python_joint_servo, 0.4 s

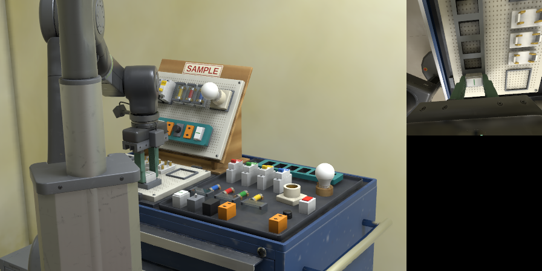R joints 25 25 86 0 69 -57, 445 -250 51, 0 0 -100, 54 -84 0, 35. Torso joints 420. Base. Camera -986 140 547, 90 -34 -26, -36 -93 -2
arm.servo_j([0.431, 0.432, 1.509, -0.004, 1.196, -1.002])
arm.gripper.move(0.035)
torso.move(0.420)
base.move(0.000, 0.000, 0.000)

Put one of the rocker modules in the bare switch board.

arm.servo_j([0.431, 0.431, 1.505, -0.004, 1.202, -1.003])
arm.gripper.move(0.050)
